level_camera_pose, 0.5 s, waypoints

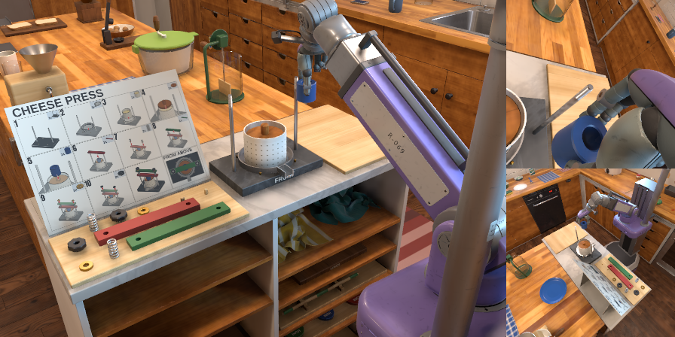R 116 454 1179, 1 100 0, 3 0 100, 41, tips 15 15 122, 24 71 123, 6 71 123, -8 29 64, -17 31 56. Camera 698, -2 50 86, 100 3 0
R529613545501600500503500600041t500500500i500500500m500500500r500500500l500500500

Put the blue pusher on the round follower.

R504626547500600500502500600026t501516497i499492499m500492498r500500499l500500501
